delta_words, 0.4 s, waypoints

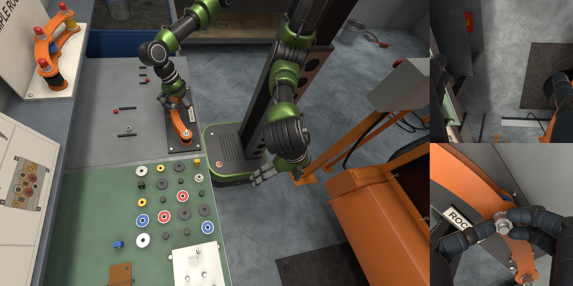R -90 637 552, -6 100 3, -95 -7 31, 10, tips 0 -14 127, 12 14 129, -12 13 129. L 263 571 237, -1 100 -9, 99 2 13, 126, tips 0 75 145, 12 -74 147, -12 -74 147. Base. Camera 702, 10 84 53, 99 -12 0

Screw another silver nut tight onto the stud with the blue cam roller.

R left 1 near 1 cw 56 close 10t500509495i500492496m500493496 L right 0 tipaway 0 B500500500
